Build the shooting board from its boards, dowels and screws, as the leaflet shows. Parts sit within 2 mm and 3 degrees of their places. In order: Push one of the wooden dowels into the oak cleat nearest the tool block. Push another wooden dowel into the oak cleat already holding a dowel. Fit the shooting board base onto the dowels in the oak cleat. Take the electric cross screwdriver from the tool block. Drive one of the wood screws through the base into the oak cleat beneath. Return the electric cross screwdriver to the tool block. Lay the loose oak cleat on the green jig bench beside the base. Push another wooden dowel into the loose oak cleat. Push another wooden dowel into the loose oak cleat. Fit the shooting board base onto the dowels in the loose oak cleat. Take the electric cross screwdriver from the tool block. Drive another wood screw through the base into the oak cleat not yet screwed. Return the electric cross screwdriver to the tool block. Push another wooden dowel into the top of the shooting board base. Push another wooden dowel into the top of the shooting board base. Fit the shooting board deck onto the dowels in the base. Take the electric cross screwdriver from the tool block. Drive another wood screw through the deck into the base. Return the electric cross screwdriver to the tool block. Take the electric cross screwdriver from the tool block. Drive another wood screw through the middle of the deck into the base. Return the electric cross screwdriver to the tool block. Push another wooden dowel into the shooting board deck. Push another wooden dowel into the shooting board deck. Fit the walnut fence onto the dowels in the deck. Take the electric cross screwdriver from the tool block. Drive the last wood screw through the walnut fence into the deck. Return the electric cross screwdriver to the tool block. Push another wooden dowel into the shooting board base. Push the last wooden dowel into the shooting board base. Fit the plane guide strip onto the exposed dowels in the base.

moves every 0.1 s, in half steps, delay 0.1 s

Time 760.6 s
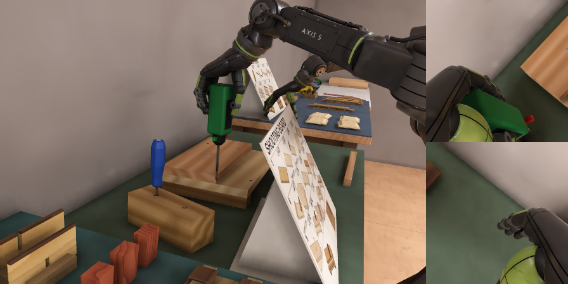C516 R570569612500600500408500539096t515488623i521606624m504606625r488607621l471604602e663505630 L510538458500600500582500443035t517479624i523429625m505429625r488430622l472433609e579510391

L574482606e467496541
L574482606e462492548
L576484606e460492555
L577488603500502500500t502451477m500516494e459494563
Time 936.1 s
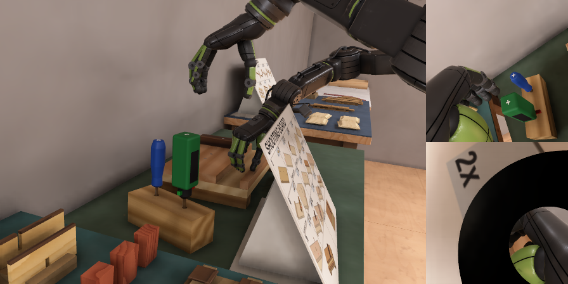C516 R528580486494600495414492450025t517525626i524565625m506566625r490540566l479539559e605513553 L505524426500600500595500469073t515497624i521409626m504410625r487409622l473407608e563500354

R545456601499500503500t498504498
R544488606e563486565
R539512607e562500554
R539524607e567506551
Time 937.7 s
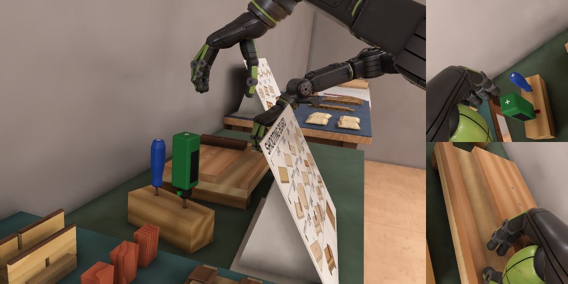C516 R546582535491599494414489451021t516530623i524565625m506566625r490540566l479539559e636513580 L506523426499600500595501468073t515497624i521409626m504410625r487409622l473407608e563500354

R507542500t499497502e495512496
R507546500e495514496
R505548501t499496502
R504550500t499495502
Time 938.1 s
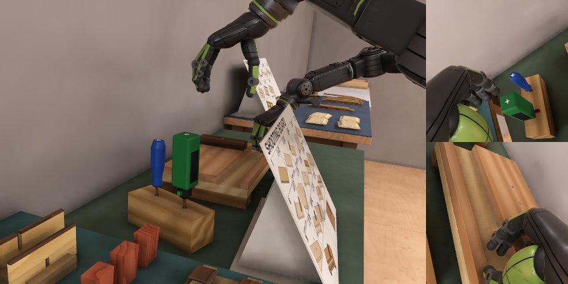C516 R546582535491599495413490451020t515531623i524565625m506566625r490540566l479539559e636513580 L507523426499600500595501468073t515497624i521409626m504410625r487409622l473407608e563500354

Rt498494503
Rt498493503
hold
Rt498493502
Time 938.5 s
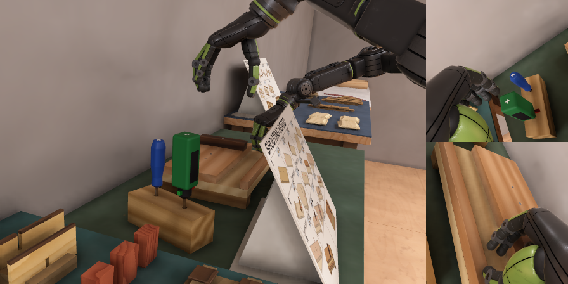C516 R546582535491600495413490451021t515530624i524565625m506566625r490540566l479539559e635513580 L507523426499600500595501468073t515497624i521409626m504410625r487409622l473407608e563500355

Rt498493502
R508548502t498493502
R506532503
R501510497t499492502
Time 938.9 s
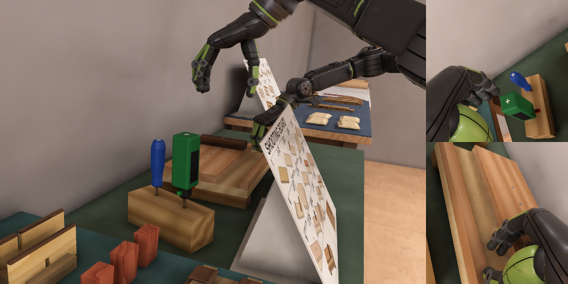C516 R546581535492600495413491451021t515530624i524565625m506566625r490540566l479539559e635512580 L507523426499600500595501469073t515497624i521409626m504410625r487409622l473407608e563500354

R488482468499500503500
R475458434t499492501
R466448406t501500499e442468469
R466458395t501504498
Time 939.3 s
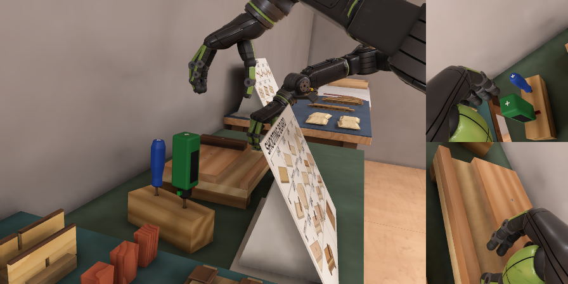C516 R542576526492600495413490451029t514522626i524565625m506566625r490540566l479539559e631510578 L505524426500600500595500469073t515497624i521409626m504410625r487409622l473407608e563501354

R463464390t501505499
R462474392498500501500
R462494392
R464516398e435518429
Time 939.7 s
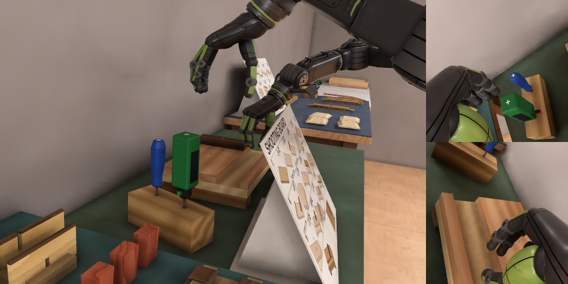C516 R534570502492599494414490451024t515527625i524565625m506566625r490540566l479539559e617507568 L506524426499600500595500469073t515497624i521409626m504410625r487409622l473407608e564500354

R469530412499500503500e447524434
R478534432e459528443
R489534458e474524460
R496526481e486520476
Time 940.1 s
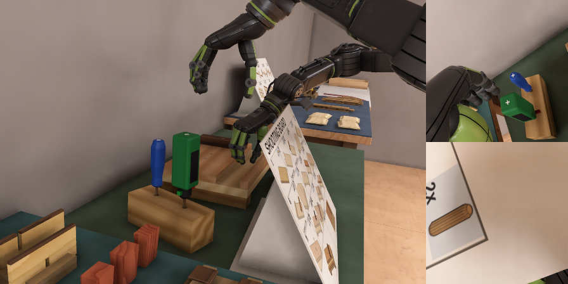C516 R527577485492599494414490451023t515527625i524565625m506566625r490540566l479539559e606511554 L506524426500600500595500469073t515497624i521409626m504410625r487409622l473407608e563500354

R500520496
R503514501
R504514502500500500500
R505514501
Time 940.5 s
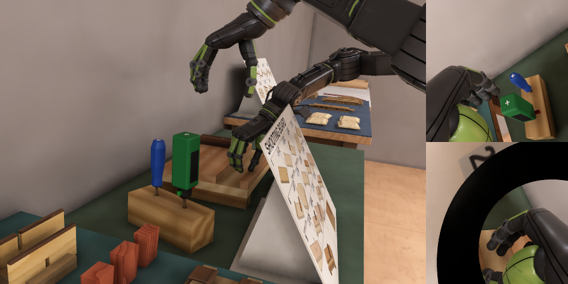C516 R527581483491599494414489451023t515527625i524565625m506566625r490540566l479539559e604515551 L506523426499600500595500468073t515497624i521409626m504410625r487409622l473407608e563500354

R505520501
R504526502t501500500
R505532504501500497500
R505538504
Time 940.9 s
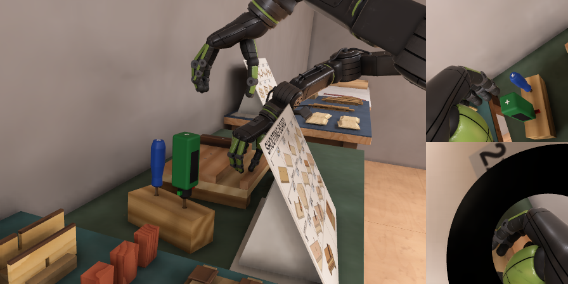C516 R527582483492599494414490451021t514529624i524565625m506566625r490540566l479539559e604515551 L507523426499600500595501468073t515497624i521409626m504410625r487409622l473407608e563500354

R505540504
R505544504t502498501
hold
Rt503496502
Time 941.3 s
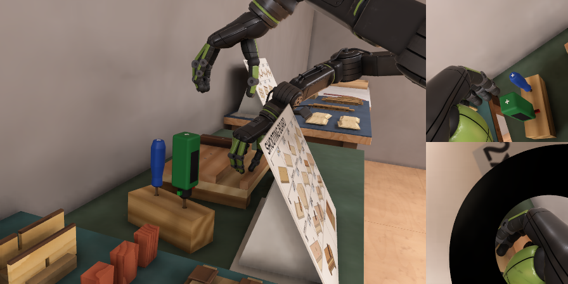C516 R528582484492600494414490451020t514531623i524565625m506566625r490540566l479539559e604515550 L507523426499600500595501468073t515497624i521409626m504410625r487409622l473407608e563500354

hold
Rt503495503
Rt503494503
hold
R502540503t504493503
R502520503
R503496505t504492503
R507480512
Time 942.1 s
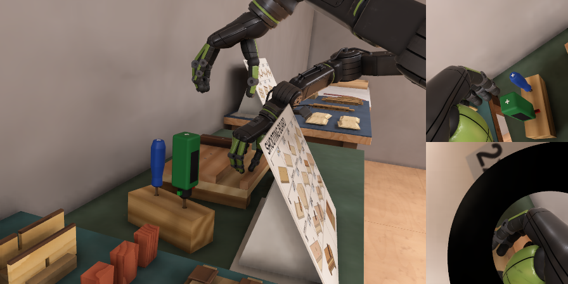C516 R528582484493600495414491451020t514531624i524565625m506566625r490540566l479539559e604515550 L507523426499600500595501469073t515497624i521409626m504410625r487409622l473407608e563500354

R514466524499500503500t502493501
R524464549t499502499e527472542
R533474569t498504498e538476552
R535482579t497504498e544478555
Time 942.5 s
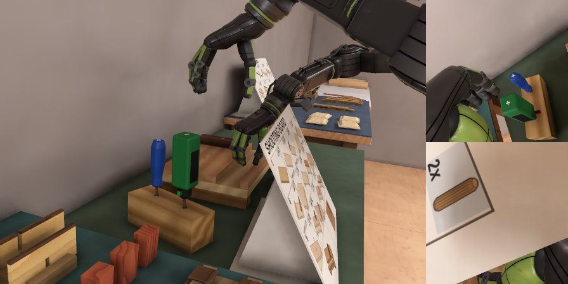C516 R529577489492600495414491450027t518523626i524565625m506566625r490540566l479539559e607511556 L506524426500600500595500468073t515497624i521409626m504410625r487409622l473407608e563500354

R532486579t498502499
R529486578t499501500
R532490579
R535492579
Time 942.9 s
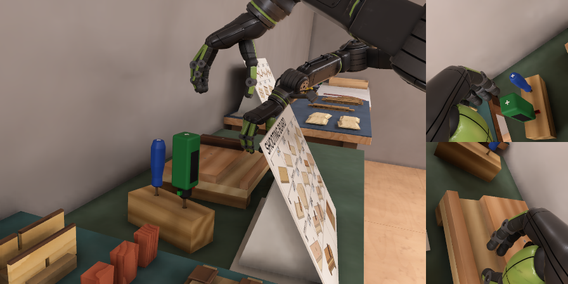C516 R536574506492600495414490451023t515527624i524565625m506566625r490540566l479539559e618508568 L506524426500600500595500468073t515497624i521409626m504410625r487409622l473407608e563500354

R534492578
R532492579e550494533
R532492579e550490531
R533492580
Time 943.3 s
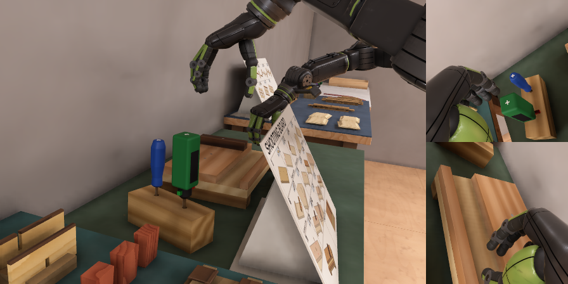C516 R542572523492600495414490451023t515528624i524565625m506566625r490540566l479539559e630507577 L506523426500600500595500468073t515497624i521409626m504410625r487409622l473407608e564500354

R534494578
R533494571
R528494563
R521496548
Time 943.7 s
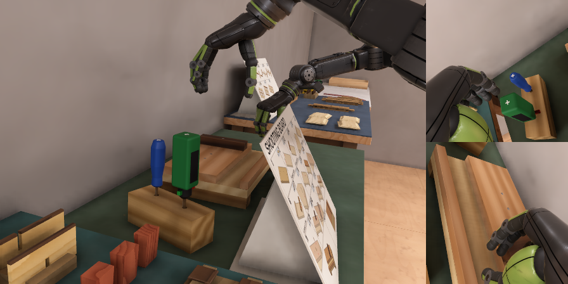C516 R550571541492599495414490451023t515528624i524565625m506566625r490540566l479539559e644507584 L506524426500600500595500468073t515497624i521409626m504410625r487409622l473407608e564500354

R513496530
R508498514
R503498505
hold
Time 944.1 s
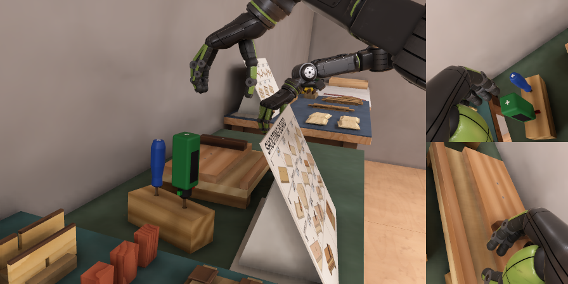C516 R552570547492600495414490450023t515528624i524565625m506566625r490540566l479539559e646508584 L506524426500600500595500469073t515497624i521409626m504410625r487409622l473407608e564500354

hold
hold
hold
R510492506 Lt500512499i500488499m500487500r500487500l499490496
R517484513t500494500i500506500m500506500 L503496501t500515498m500484500l499489495
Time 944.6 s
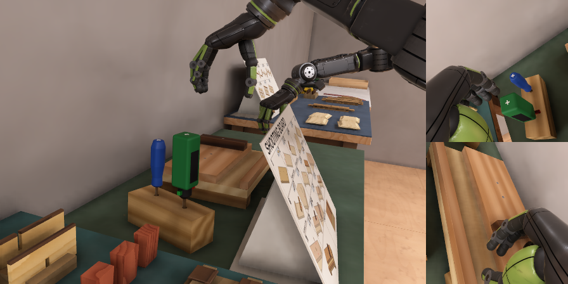C516 R552570547492600495414490450023t515528624i524565625m506566625r490540566l479539559e646508584 L506524426500600500595500468074t515498624i521409626m504409625r487409622l473407608e564500354

R528474523t500482500i500518500m500518500 Li500491499l500491495
R537466532t500472500i500529500m500528500 Li500495499r500494500l500496498
R542462536t500467498i499533498m500533500e544482511 Lt500502500
R542462536
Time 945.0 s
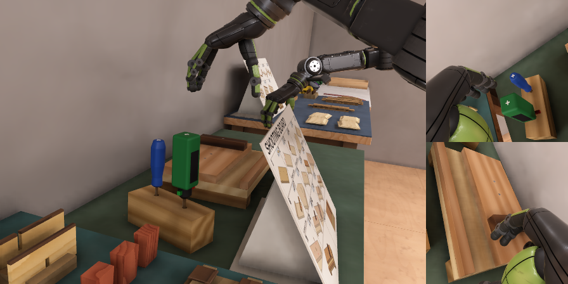C516 R558565552492600495414490451069t515505625i524590626m506589626r490540566l479539559e653506586 L506523426500600500595500468096t515512623i521395624m504394625r487394622l472397603e564500354

R540464537
R539464535499500498500
R539464535i500501500
R539462535
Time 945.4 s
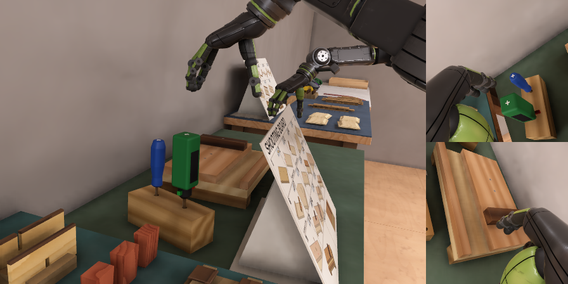C516 R566557560492600495414490451096t515488623i523606624m506606625r490540566l479539559e662503588 L506523426500600500595500468096t515512623i521394624m504394625r487393622l472396602e563500354

R539462535
R541464534
R537466532
R532470527
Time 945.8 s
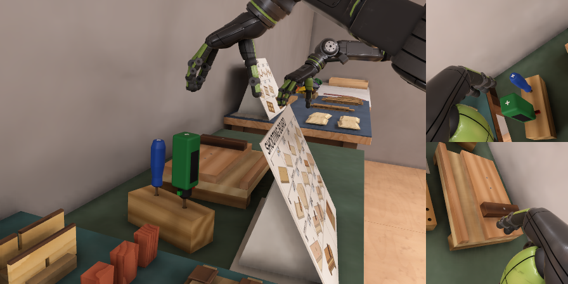C516 R575549569492600495414490450096t515488623i523606624m506606625r490540566l479539559e673502588 L506523426500600500595500468096t515512623i521394624m504394625r487393622l472396602e563500354

R524476521
R517484513
R509492507
hold
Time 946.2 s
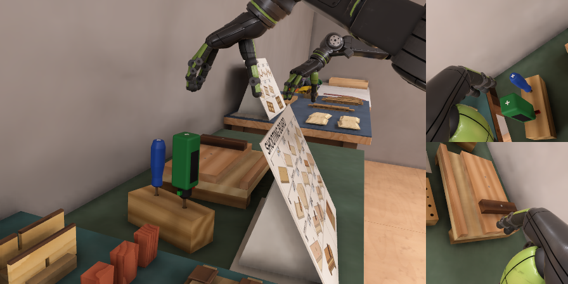C516 R578545572492600495414490450096t515488623i523606624m506606625r490540566l479539559e677501588 L506523426500600500595500468096t515512623i521394624m504394625r487393622l472396602e563500354

hold
hold
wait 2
R501500497e502490499
Re500492500
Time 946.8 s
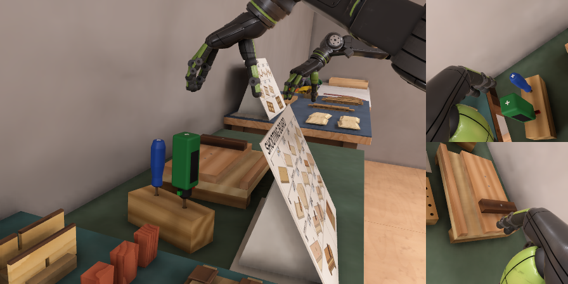C516 R578546572492600495414491450096t515488623i523606624m506606625r490540566l479539559e677501588 L506523426500600500595500468096t515512623i521394624m504394625r487393622l472396602e563501354

hold
hold
hold
hold
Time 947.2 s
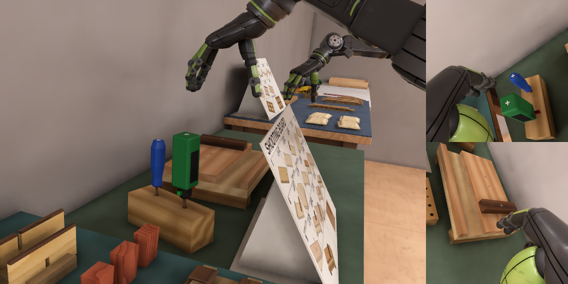C516 R578546572492600495414491450096t515488623i523606624m506606625r490540566l479539559e676500588 L506523426500600500595500468096t515512623i521394624m504394625r487393622l472396602e563500354

hold
hold
hold
hold
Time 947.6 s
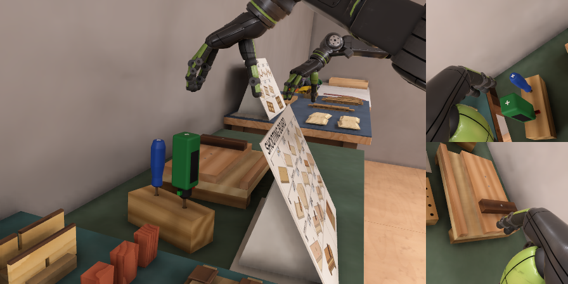C516 R578546572492600495414491450096t515488623i523606624m506606625r490540566l479539559e676500588 L506523426500600500595500468096t515512623i521394624m504394625r487393622l472396602e563500354

hold
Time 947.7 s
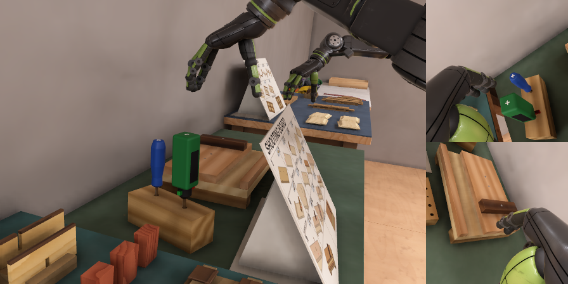C516 R578546572492600495414491450096t515488623i523606624m506606625r490540566l479539559e676500588 L506523426500600500595500468096t515512623i521394624m504394625r487393622l472396602e563500354

hold
hold
hold
hold
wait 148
done
